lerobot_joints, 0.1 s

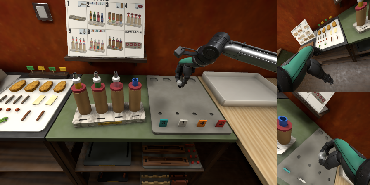R joints 91 83 -83 109 66 -64 44, 516 -397 210, 1 1 -100, 98 -22 0, 23, tips 15 27 124, 24 65 126, 5 65 125, -10 42 56, -22 42 51. L joints 79 99 -66 126 78 -62 32, 431 369 242, 0 0 -100, -100 0 0, 96, tips 15 12 123, 21 -106 124, 4 -106 125, -13 -107 122, -28 -104 102. Torso joints 270. Base. Head -22 33. Camera 126 -33 536, 72 -31 -62, -37 -93 4
{"right_j1.pos": 91.3, "right_j2.pos": 83.3, "right_j3.pos": -83.1, "right_j4.pos": 109.2, "right_j5.pos": 66.1, "right_j6.pos": -63.8, "right_j7.pos": 44.2, "right_grip.pos": 24, "right_thumb_x.pos": 15.1, "right_thumb_y.pos": 27.4, "right_thumb_z.pos": 124.2, "right_index_x.pos": 24.0, "right_index_y.pos": 64.7, "right_index_z.pos": 125.5, "right_middle_x.pos": 5.5, "right_middle_y.pos": 65.5, "right_middle_z.pos": 125.4, "right_ring_x.pos": -9.9, "right_ring_y.pos": 42.5, "right_ring_z.pos": 56.1, "right_little_x.pos": -21.9, "right_little_y.pos": 41.5, "right_little_z.pos": 50.8, "left_j1.pos": 78.9, "left_j2.pos": 98.7, "left_j3.pos": -65.8, "left_j4.pos": 126.3, "left_j5.pos": 77.7, "left_j6.pos": -62.4, "left_j7.pos": 32.3, "left_grip.pos": 100, "left_thumb_x.pos": 15.1, "left_thumb_y.pos": 12.0, "left_thumb_z.pos": 123.1, "left_index_x.pos": 21.1, "left_index_y.pos": -105.7, "left_index_z.pos": 124.2, "left_middle_x.pos": 4.0, "left_middle_y.pos": -106.2, "left_middle_z.pos": 125.3, "left_ring_x.pos": -12.5, "left_ring_y.pos": -106.9, "left_ring_z.pos": 121.5, "left_little_x.pos": -28.1, "left_little_y.pos": -104.4, "left_little_z.pos": 102.2, "t1.pos": 270.2, "forward.pos": 0.0, "left.pos": 0.0, "turn_left.pos": 0.0, "pan.pos": -21.6, "tilt.pos": 33.2}

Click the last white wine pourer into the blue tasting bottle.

{"right_j1.pos": 96.0, "right_j2.pos": 76.1, "right_j3.pos": -83.4, "right_j4.pos": 107.8, "right_j5.pos": 66.6, "right_j6.pos": -69.2, "right_j7.pos": 46.7, "right_grip.pos": 8, "right_thumb_x.pos": 17.1, "right_thumb_y.pos": 57.4, "right_thumb_z.pos": 113.2, "right_index_x.pos": 21.3, "right_index_y.pos": 48.7, "right_index_z.pos": 120.6, "right_middle_x.pos": 5.5, "right_middle_y.pos": 50.5, "right_middle_z.pos": 119.4, "right_ring_x.pos": -9.9, "right_ring_y.pos": 42.6, "right_ring_z.pos": 56.0, "right_little_x.pos": -21.2, "right_little_y.pos": 40.8, "right_little_z.pos": 51.5, "left_j1.pos": 78.9, "left_j2.pos": 98.7, "left_j3.pos": -65.9, "left_j4.pos": 126.3, "left_j5.pos": 77.7, "left_j6.pos": -62.4, "left_j7.pos": 32.3, "left_grip.pos": 100, "left_thumb_x.pos": 15.0, "left_thumb_y.pos": 12.0, "left_thumb_z.pos": 123.1, "left_index_x.pos": 21.1, "left_index_y.pos": -105.7, "left_index_z.pos": 124.2, "left_middle_x.pos": 4.0, "left_middle_y.pos": -106.2, "left_middle_z.pos": 125.3, "left_ring_x.pos": -12.5, "left_ring_y.pos": -106.9, "left_ring_z.pos": 121.5, "left_little_x.pos": -28.1, "left_little_y.pos": -104.4, "left_little_z.pos": 102.2, "t1.pos": 270.3, "forward.pos": -0.1, "left.pos": 0.1, "turn_left.pos": 0.0, "pan.pos": -21.4, "tilt.pos": 33.1}
